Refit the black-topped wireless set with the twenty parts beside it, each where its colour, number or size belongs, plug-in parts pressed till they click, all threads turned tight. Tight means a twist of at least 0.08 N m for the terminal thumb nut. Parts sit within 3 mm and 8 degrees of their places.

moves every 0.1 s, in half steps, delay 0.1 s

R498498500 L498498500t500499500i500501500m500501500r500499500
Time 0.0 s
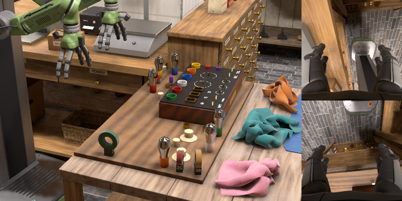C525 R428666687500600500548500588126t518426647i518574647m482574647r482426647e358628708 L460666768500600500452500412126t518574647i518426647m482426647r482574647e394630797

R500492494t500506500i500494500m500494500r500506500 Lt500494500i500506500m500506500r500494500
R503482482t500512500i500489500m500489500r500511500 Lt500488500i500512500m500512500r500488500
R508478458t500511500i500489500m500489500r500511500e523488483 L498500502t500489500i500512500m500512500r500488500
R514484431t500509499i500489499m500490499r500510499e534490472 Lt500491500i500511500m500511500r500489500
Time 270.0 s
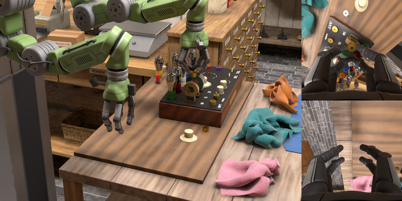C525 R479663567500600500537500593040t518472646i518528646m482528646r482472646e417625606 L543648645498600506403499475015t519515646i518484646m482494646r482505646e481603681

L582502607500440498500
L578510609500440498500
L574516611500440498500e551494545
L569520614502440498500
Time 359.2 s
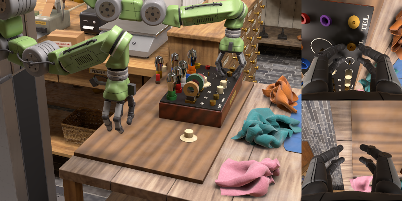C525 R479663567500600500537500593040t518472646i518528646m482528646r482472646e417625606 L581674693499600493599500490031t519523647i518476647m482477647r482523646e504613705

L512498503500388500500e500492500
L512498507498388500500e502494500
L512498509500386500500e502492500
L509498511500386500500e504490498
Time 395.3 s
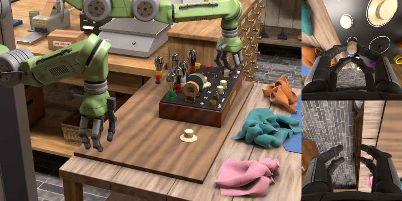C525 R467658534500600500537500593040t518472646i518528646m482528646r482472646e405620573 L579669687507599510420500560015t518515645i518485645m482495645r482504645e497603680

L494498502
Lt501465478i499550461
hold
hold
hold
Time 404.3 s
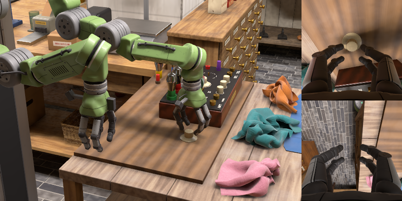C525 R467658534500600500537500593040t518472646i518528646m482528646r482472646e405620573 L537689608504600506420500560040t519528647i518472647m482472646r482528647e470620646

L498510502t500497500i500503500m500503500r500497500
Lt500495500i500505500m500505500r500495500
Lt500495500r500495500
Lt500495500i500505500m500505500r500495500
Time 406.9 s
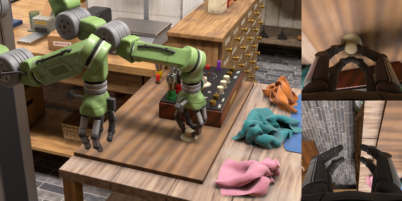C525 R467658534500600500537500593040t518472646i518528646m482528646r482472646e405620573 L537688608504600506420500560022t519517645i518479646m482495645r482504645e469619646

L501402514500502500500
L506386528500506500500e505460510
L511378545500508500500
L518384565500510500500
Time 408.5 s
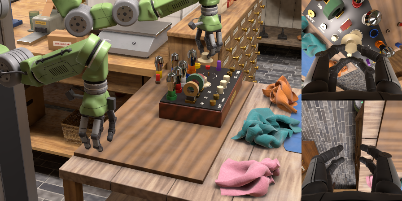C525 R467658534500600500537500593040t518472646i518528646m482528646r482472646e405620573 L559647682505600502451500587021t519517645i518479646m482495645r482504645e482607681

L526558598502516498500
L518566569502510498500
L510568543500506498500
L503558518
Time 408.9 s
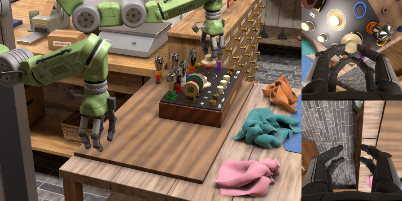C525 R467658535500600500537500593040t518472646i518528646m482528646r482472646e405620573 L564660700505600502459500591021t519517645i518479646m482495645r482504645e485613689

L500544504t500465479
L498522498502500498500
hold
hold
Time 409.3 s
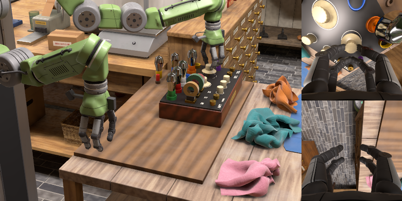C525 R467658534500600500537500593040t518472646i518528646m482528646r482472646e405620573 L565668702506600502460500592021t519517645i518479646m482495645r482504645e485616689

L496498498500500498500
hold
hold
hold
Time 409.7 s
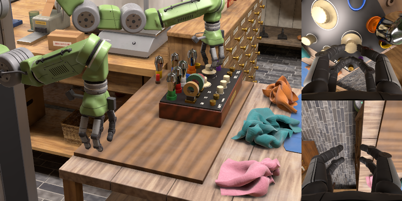C525 R467658534500600500537500593040t518472646i518528646m482528646r482472646e405620573 L565668702507600503461500592021t519517645i518479646m482495645r482504645e485616689

hold
hold
L496496496
hold
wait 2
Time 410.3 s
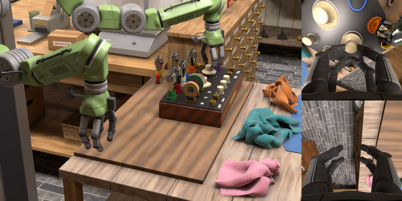C525 R467658534500600500537500593040t518472646i518528646m482528646r482472646e405620573 L565668701507600503461500592021t519517645i518479646m482495645r482504645e484616689

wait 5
L496498502
L496500504498500500500
L496500504i500552461
L498502502
L498502500
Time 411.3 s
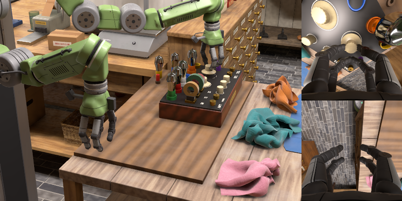C525 R467658534500600500537500593040t518472646i518528646m482528646r482472646e405620573 L564668702507600502461501592021t519517645i518479646m482495645r482504645e484616689

L498504500
L496504500
L496504500
L496504498
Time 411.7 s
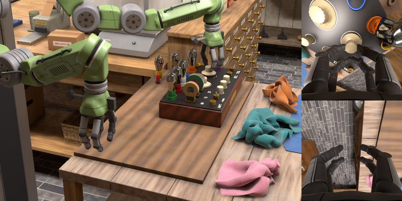C525 R467658534500600500537500593040t518472646i518528646m482528646r482472646e405620573 L564670702507600502460501592021t519517645i518479646m482495645r482504645e484617689

L498506498
L498508498
L498510500
L496518500
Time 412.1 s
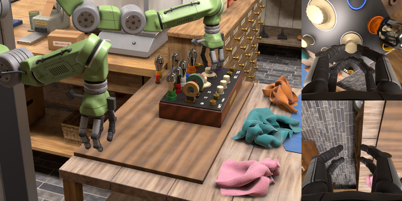C525 R467658534500600500537500593040t518472646i518528646m482528646r482472646e405620573 L565672702507600502461501592021t519517645i518479646m482495645r482504645e484618689

L496524500
L496530500
L496538500
L496538500t500464477i500551464
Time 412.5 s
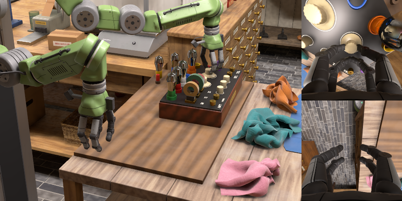C525 R466658534500600500537500593040t518472646i518528646m482528646r482472646e405620573 L565672702508600502461501592021t519517645i518480645m482495645r482504645e485618689

hold
L496522500
L496508500
L496498500
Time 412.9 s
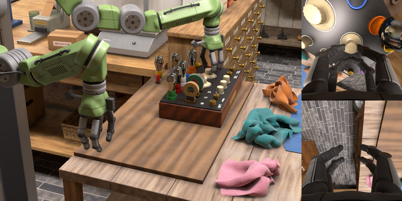C525 R467658534500600500537500593040t518472646i518528646m482528646r482472646e405620573 L564673702507600502461501592021t519517644i518480645m482495645r482504645e485618689

L496490500
L496490500
L496490500
hold
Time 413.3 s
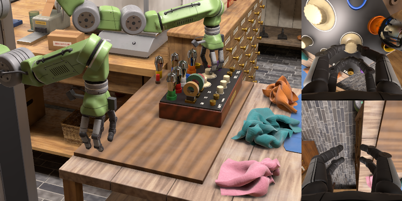C525 R467658535500600500537500593040t518472646i518528646m482528646r482472646e405620573 L564672702506600502461501592021t519517645i518479645m482495645r482504645e484618689

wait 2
Lt500480491i500530486m500528482r500472482
Lt499500500i500501500m500501500r500499500
Lt500501500i500499500m500499500r500501500
Lt500501500i500499500m500499500r500501500
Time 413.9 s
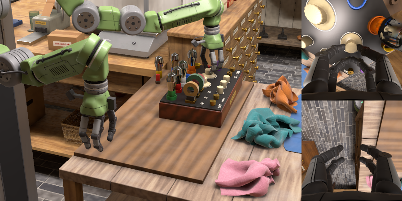C525 R467658534500600500537500593040t518472646i518528646m482528646r482472646e405620573 L564672702507600502461501592025t519518645i518478646m482494646r482506646e484618689

Lt500501499i500499499m500499499r500501499
Lt500502499i500499499m500499499r500501499
Lt500510501i500492500m500488500r500512500
Li500492501m500482501r500518501
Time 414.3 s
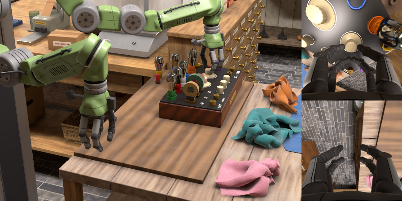C525 R467658534500600500537500593040t518472646i518528646m482528646r482472646e405620573 L564671702507600502460501592029t519521644i518476646m482492645r482508645e484618689

Li500494501m500483501r500517501
Lt500501501i500499501r500511501
L496488500t500498500i500502500
L496468500t500498500i500504500
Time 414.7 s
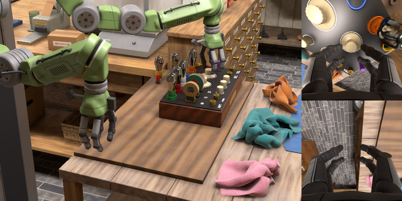C525 R467658534500600500537500593040t518472646i518528646m482528646r482472646e405620573 L564671702507600502461501592043t519529646i518469647m482474646r482525647e484617689

L494438500500504500500t500496500i500505500m500504500r500496500
L486412503500508500500t500496501i500505500
L472404506500518502500t500496501i500505500e494466506
L455412513500530502500t500496499i500507498m500506499r500493498e486478507
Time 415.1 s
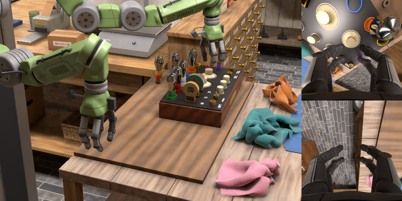C525 R467658534500600500537500593040t518472646i518528646m482528646r482472646e405620573 L563658702507600501464501593034t519524647i518474647m482477646r482523647e483612690

L435434520500546504500t500487495i500520493m500518494r500481493
L414458527500560504500t500499500i500501500m500500501r500501500
L396484532502574506500t500503501m500495502
L380508537502586506500
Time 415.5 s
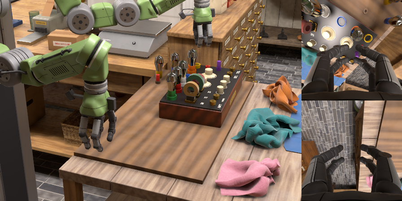C525 R467658534500600500537500593040t518472646i518528646m482528646r482472646e405619573 L549646707506600500499501600017t519517645i518485644m482485645r482514644e473612692

L374532539502590508500
L378554537502588508500
L394574532502576506500e414542491
L412592525504562506500e425550488
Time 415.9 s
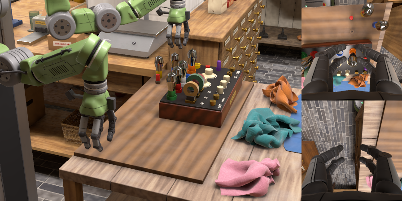C525 R467658535500600500537500593040t518472646i518528646m482528646r482472646e405619573 L527651714503600499551500586027t519522646i518478646m482478647r482522646e458618692

L437600518504546504500e441554488
L459598512502528502500
L478580507500514502500
L490558501500506502500
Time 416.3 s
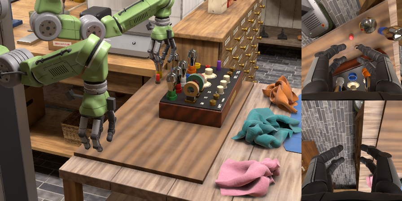C525 R467658534500600500537500593040t518472646i518528646m482528646r482472646e405620573 L513673718500600500577500563028t519522646i518478646m482478647r482522646e444632689

L496536502
hold
hold
hold
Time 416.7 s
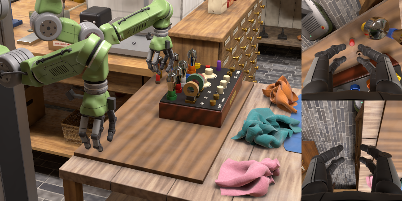C525 R467658534500600500537500593040t518472646i518528646m482528646r482472646e405620573 L513679718499600500578501562028t519522646i518478646m482478647r482522646e444634689

hold
hold
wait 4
L498506500500500498500
L498514500
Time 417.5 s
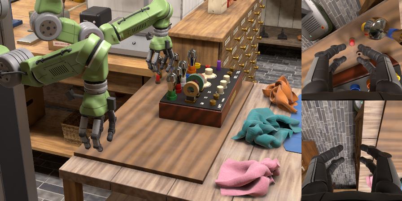C525 R467658534500600500537500593040t518472646i518528646m482528646r482472646e405620573 L513679718500600500578500562028t519522646i518478646m482478647r482522646e444634689

L498524498
L498526500
L498526500
L498522500
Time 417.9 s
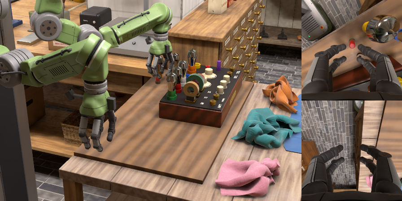C525 R467658534500600500537500593040t518472646i518528646m482528646r482472646e405620573 L513685718500600500578500562028t519522646i518478646m482478647r482522646e443637689

L498516500
L498512500t500498500i500502500m500503499r500498500
Lt500496500i500504500m500506499r500496500
Lt500496500i500504500m500505500r500496500
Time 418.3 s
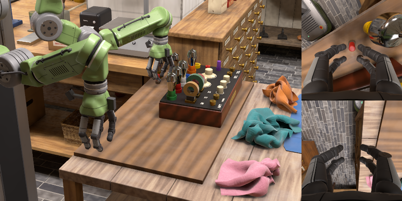C525 R467658534500600500537500593040t518472646i518528646m482528646r482472646e405620573 L513688718500600500578500562024t519520646i518480646m482480646r482520646e442639689

Lt500496500i500504500m500504500r500496500
Lt500496500i500504500m500504500r500496500
Lt500496500i500504500m500505500r500496500
Lt500496500i500504500r500496500
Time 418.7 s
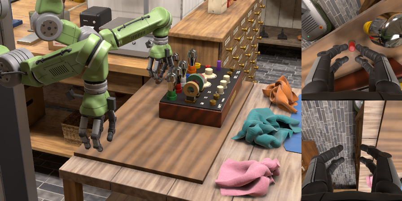C525 R467658534500600500537500593040t518472646i518528646m482528646r482472646e405620573 L513688718500600500578500562015t519515646i518484646m482486646r482516646e442639689

Lt500496500i500505500m500504500r500496500
Lt500501500i500499500m500505500r500496500
Lr500496500
Li500500499m500505500r500495500
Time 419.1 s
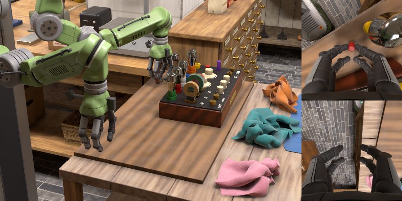C525 R467658534500600500537500593040t518472646i518528646m482528646r482472646e405620573 L513688718500600500578500562015t519515647i518484647m482491647r482511646e442639689

Lm500505500r500495500
Lr500495500
Lt500499500m500501500r500499500
Lt500484493i500522490m500521488r500479488
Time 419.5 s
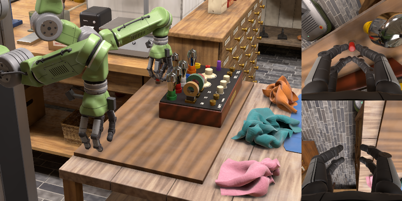C525 R467658534500600500537500593040t518472646i518528646m482528646r482472646e405620573 L513688718500600500578500562015t519516647i518485646m482494647r482508647e442639689

Lt500470483i500541474m500539470r500461471
L498496500t500462474i500550459m500548454r500452455
L498478500i500548460
L498458500500498500500t500464475m500546456r500454457
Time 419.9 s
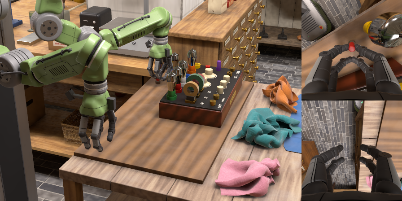C525 R467658534500600500537500593040t518472646i518528646m482528646r482472646e405620573 L513687718500600500578500562008t519512645i518487645m482496645r482505645e443638689

L508434506500484500500
L517422515500464500500
L533422526500438500500
L542436533500416500500
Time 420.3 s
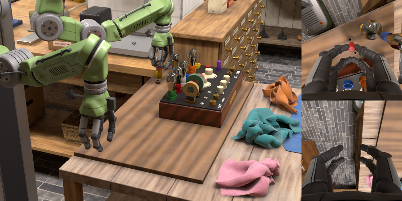C525 R467658534500600500537500593040t518472646i518528646m482528646r482472646e405620573 L515674720500600500566500575008t519512645i518487645m482496645r482505645e445632690

L550450533500404500500
L552462529500402500500
L553470523500402498500
L551476517500402498500
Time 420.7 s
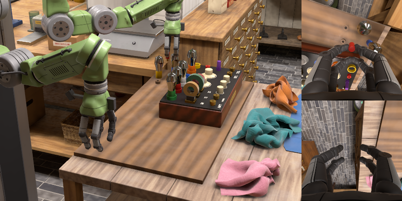C525 R467658535500600500537500593040t518472646i518528646m482528646r482472646e405620573 L527664727500600500497500600008t519512645i518487645m482496645r482505645e458617697

L551480511500402498500e547464517
L552482507500402498500e547464515
L554486503500402498500e547468511
L554488497500402498500e550474509
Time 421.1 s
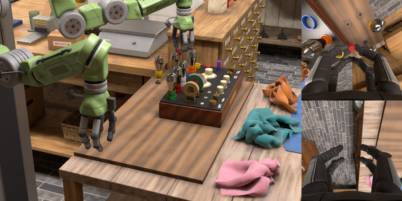C525 R467658534500600500537500593040t518472646i518528646m482528646r482472646e405620573 L539661729500600500433500574008t519512645i518487645m482496645r482505645e468609700

Re502500498 L554490493500402498500e550486505
L555490487502400498500e550488503
Re502498498 L555494481500400498500e550488499
L553498477500404498500e548488497
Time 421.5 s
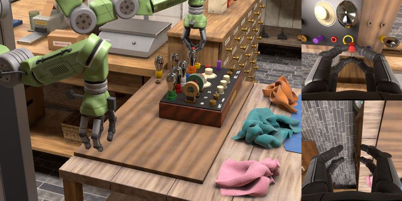C525 R467658535500600500537500593040t518472646i518528646m482528646r482472646e405620573 L551660727500600500401500512008t519512645i518487645m482496645r482505645e479606701

Re502500498 L547506477500414498500e542490494
Re502498498 L539518478500428498500e534500494
L523524485500454498500e520508495
L508526492500480498500e508514496
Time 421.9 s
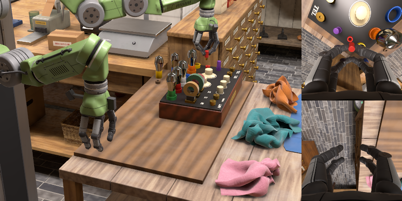C525 R467658534500600500537500593040t518472646i518528646m482528646r482472646e405620573 L560663723500600500407500463008t519512645i518487645m482496645r482505645e486604700

L498518498e502512498
Le498506498
hold
hold
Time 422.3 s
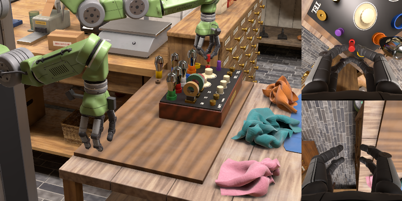C525 R467658535500600500537500593040t518472646i518528646m482528646r482472646e405620573 L560665723500600500408500461008t519512645i518487645m482496645r482505645e486606700

hold
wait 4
L496500498
L496502498
L496508498
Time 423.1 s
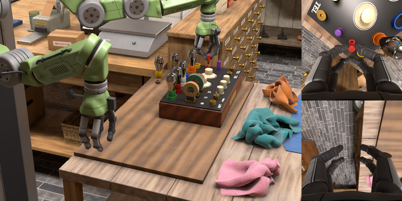C525 R467658535500600500537500593040t518472646i518528646m482528646r482472646e405620573 L560666723500600500408500461008t519512645i518487645m482496645r482505645e486606700

L496512500502498500500
L496518500
L498522500500500500500t499465476
L498526498
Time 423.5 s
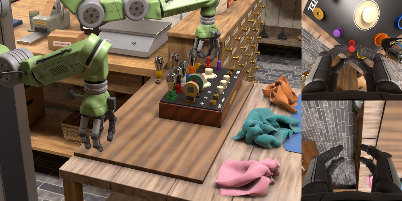C525 R467658535500600500537500593040t518472646i518528646m482528646r482472646e405620573 L560670723500600501408500460008t519512645i518487645m482496645r482505645e486608700

L498526498
L494530500
L496538500
L496538500
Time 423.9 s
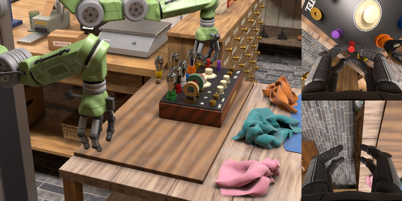C525 R466658534500600500537500593040t518472646i518528646m482528646r482472646e405620573 L560671723501600500408501461008t518511644i518487645m482496645r482505645e486609700

L496532500
L498520500
L498508500
L496498500
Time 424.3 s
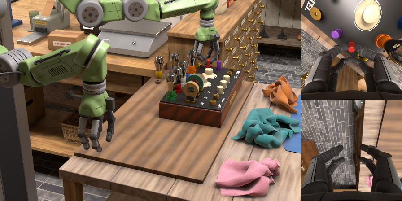C525 R467658534500600500537500593040t518472646i518528646m482528646r482472646e405620573 L560671723501600500408501461008t518511644i518487645m482496645r482505645e486609700

L496490500
L496490500
L496490500
hold
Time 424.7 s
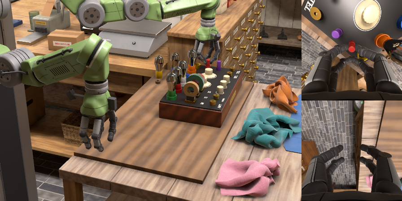C525 R467658535500600500537500593040t518472646i518528646m482528646r482472646e405620573 L560671723500600500408500461008t518512645i518487645m482496645r482505645e486608700

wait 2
Lt500480490i500529485m500528482r500472483
Lt500499500i500501500m500501500r500499500
Lt500501500i500499500m500499500r500501500
Lt500501499i500499499
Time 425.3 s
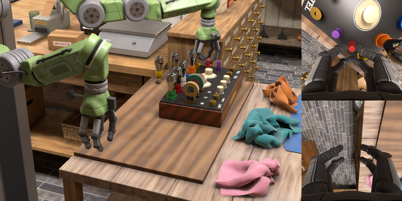C525 R467658534500600500537500593040t518472646i518528646m482528646r482472646e405620573 L560670723500600501408500461011t518513646i518486646m482495646r482506646e486608700

Lt500501499i500499499m500499499r500501499
Lt500501499i500499499m500499499r500501499
Lt500507500i500494500m500490500r500510500
Lt500507501i500493501m500487501r500511501
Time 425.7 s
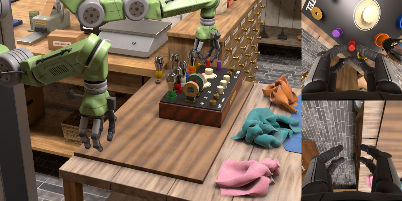C525 R467658535500600500537500593040t518472646i518528646m482528646r482472646e405620573 L560670723500600500408500461016t518516645i518484645m482493645r482508645e486608700

Li500495501r500510501
Lt500501501i500499501r500506501
L496486498t500499501
L496466500
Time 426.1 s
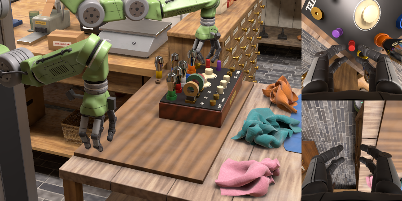C525 R467658535500600500537500593040t518472646i518528646m482528646r482472646e405620573 L560670723500600500408500461027t518522646i518478646m482481646r482519646e486608700

L488452501500510500500t501506500i500494500m500492500r500508500
L469448508500526500500t501512500i500488500m500487500r500513500e480496501
L445458517500550500500i500489500r500511500e462516502
L420470525500576500500t500506500e444534505
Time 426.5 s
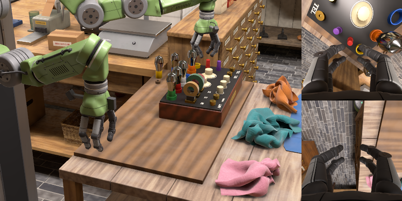C525 R467658534500600500537500593040t518472646i518528646m482528646r482472646e405620573 L558662724500600500405500468036t519527647i518474647m482474647r482526647e484606700

L404486530500594502500e434544504
L396500534500602502500e432550504
L394508536500604502500e428546502
L394514534500606502500e426532500
